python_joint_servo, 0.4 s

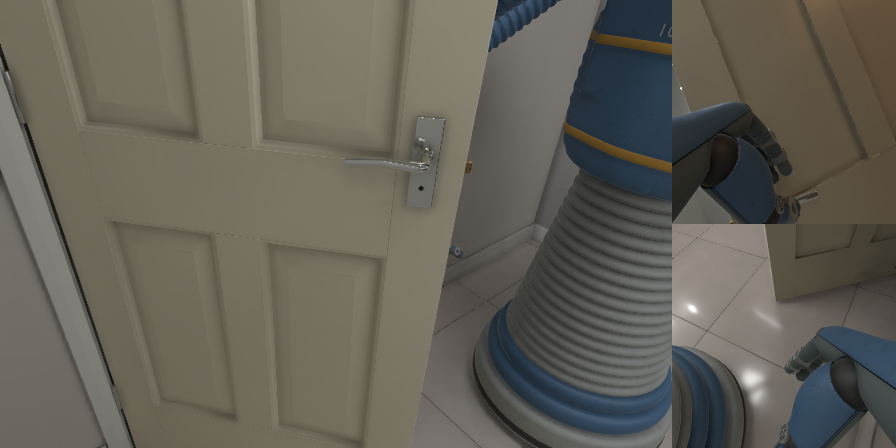R joints 60 10 -6 64 96 -32 -112, 335 -317 393, -57 21 -79, 80 34 -49, 154, tips 26 -17 196, 37 167 198, 7 168 200, -22 168 194. L joints 102 -15 60 82 48 109 -39, 748 -90 1078, 59 25 -77, -56 -56 -61, 36, tips 26 -44 198, 37 -106 199, 7 -106 199, -22 -107 194. Torso joints 341. Camera 1195 566 1265, -39 -77 -51, -90 44 3
right.servo_j([1.049, 0.178, -0.106, 1.125, 1.680, -0.564, -1.961])
right.gripper.move(0.154)
right.move_thumb(0.026, -0.017, 0.196)
right.move_index(0.037, 0.167, 0.198)
right.move_middle(0.007, 0.168, 0.200)
right.move_ring(-0.022, 0.168, 0.194)
left.servo_j([1.775, -0.257, 1.039, 1.433, 0.833, 1.900, -0.677])
left.gripper.move(0.036)
left.move_thumb(0.026, -0.044, 0.198)
left.move_index(0.037, -0.106, 0.199)
left.move_middle(0.007, -0.106, 0.199)
left.move_ring(-0.022, -0.107, 0.194)
torso.move(0.341)

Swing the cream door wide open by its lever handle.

right.servo_j([1.048, 0.177, -0.106, 1.125, 1.679, -0.564, -1.959])
right.move_index(0.037, 0.167, 0.199)
left.servo_j([1.747, -0.251, 1.004, 1.399, 0.806, 1.853, -0.679])
